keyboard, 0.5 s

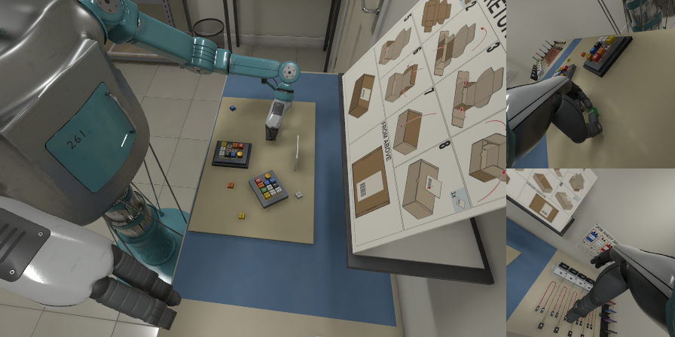R -142 289 69, 0 100 0, 95 0 -32, 96, tips 15 -12 123, 21 106 124, 4 106 125. L 44 807 686, 0 100 0, 34 0 94, 4, tips 18 -32 106, 18 -59 108, 6 -43 74. Base. Camera 818, -3 83 56, 100 3 0

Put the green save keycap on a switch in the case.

L> x3 thumb 0 -2 1 index 0 2 0 middle 0 0 -4
